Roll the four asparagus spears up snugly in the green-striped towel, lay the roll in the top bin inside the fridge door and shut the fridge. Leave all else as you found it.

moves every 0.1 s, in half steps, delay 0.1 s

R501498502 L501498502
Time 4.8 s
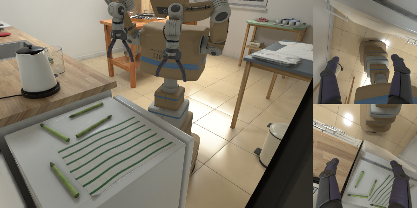C530 R453589526500600500591500459126t500426646i500574647e439519581 L520602492500600500409500541126t500575646i500426647e573526512

R501494502 L501494502
R501482502e495496488 L501482502e497490497
R501468502e489486482 L501468502e497476495
R501456502e491474481 L501456502e495464496
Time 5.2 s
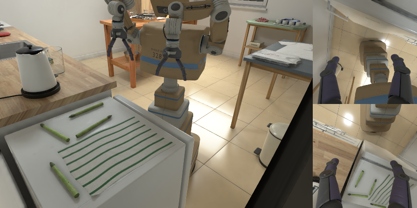C530 R453586526500600500591500459126t500426646i500574647e439518581 L520600492500600500409500541126t500575646i500426647e573525512

R501446504e502466486 L501446502e493458502
R501446502e509460492 L501444502e493460504
R503448503e511458497 L501448502e493460502
R501454502e507460496 L501456502e494462500
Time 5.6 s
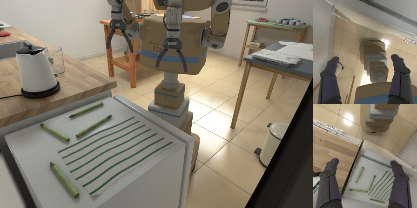C530 R453576526500600500591500459126t500426646i500574647e438511579 L520589492500600500409500541126t500575646i500426647e573516512

R501458502e503460497 L501458502e496464499
R501458502e505460497 L501456502e496462499
R501454502e507460498 L501454502e496462501
R501458502e504462495 L501458502e494464498
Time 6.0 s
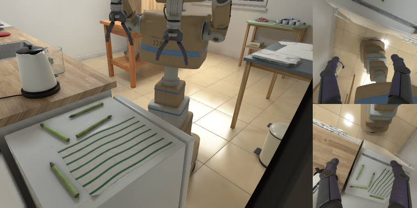C530 R453567526500600500591500459126t500426646i500574647e439501579 L520581492500600500409500541126t500575646i500426647e572507512

R501458502e504460495 L501456502e494464498
R501456502e505460497 L501456502e494464498
R501462502e501464496 L501462502e495468494
R501476502e492472493 L501476502e497476489
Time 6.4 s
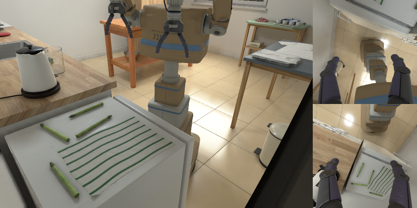C530 R453558526500600500591500459126t500426646i500574647e440492579 L520572492500600500409500541126t500575646i500426647e572499512

hold
hold
R501498502
hold
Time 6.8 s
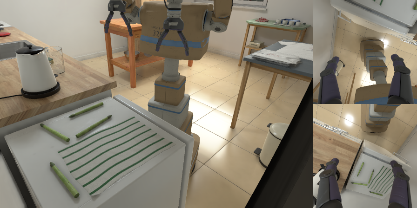C530 R453556526500600500591500459126t500426646i500574647e438489579 L520569492500600500409500541126t500575646i500426647e572495511

hold
B500500501
B503501506
B508503516
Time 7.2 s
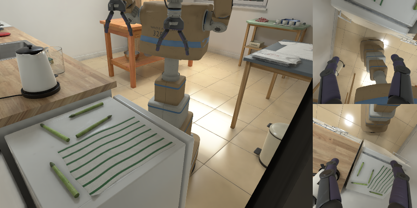C530 R453556525500600500591500460126t500426646i500574647e439489579 L520569492500600500409500541126t500575646i500426647e572495511

B513505528
B518508539
B523510548
B527511557
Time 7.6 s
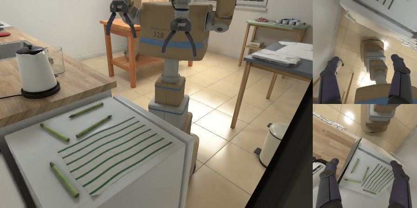C530 R459556512500600500595500468126t500426646i500574647e440489566 L529569485500600500405500532126t500575646i500426647e578496509

B530513565
B533515571
B534516575
B536516578
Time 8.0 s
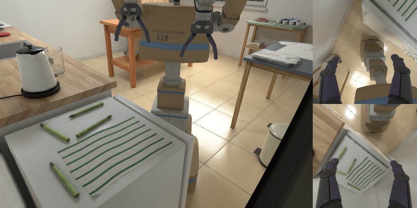C530 R477556485500600500599500487126t500426646i500574647e447489536 L551569473500600500401500513126t500575646i500426647e594495506

B537517580
B537517580
B536517579
B534516575
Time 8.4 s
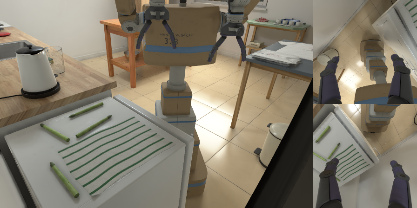C530 R505556459500600500599500511126t500426646i500574647e464489502 L580569464500600500401500489126t500575646i500426647e613495507

B532515570
B529513562
B526511555
B521509546
